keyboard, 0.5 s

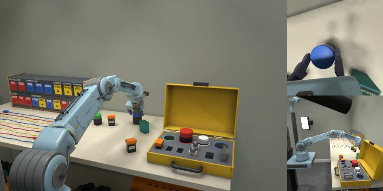R -22 482 1297, 19 86 46, 93 0 -38, 65. Base. Camera 544, -1 27 96, 100 2 0

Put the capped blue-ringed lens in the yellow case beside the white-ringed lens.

> r1 x50
